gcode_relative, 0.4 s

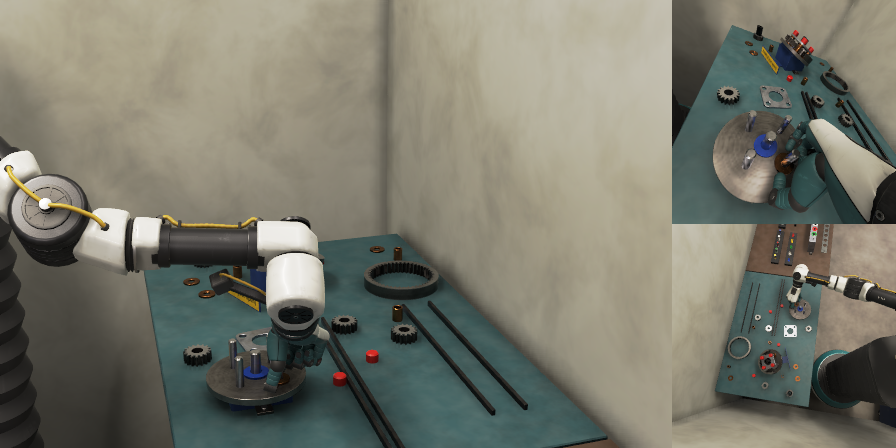R 398 -507 879, -17 14 -98, 70 71 -3, 21, tips 17 22 107, 17 72 108, 6 44 71, -10 40 62, -22 40 56. Base. Camera -107 -1462 1491, 51 80 -33, 84 -54 -1

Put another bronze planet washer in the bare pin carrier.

G91 G1 X1.5 Y4.8 Z45.9 A0.0 B0.0 C0.5 S21.5
M100 (middle) 0.0 0.0 1.3
M100 (ring) 0.0 -0.2 1.4
M100 (little) 1.0 -0.9 2.3
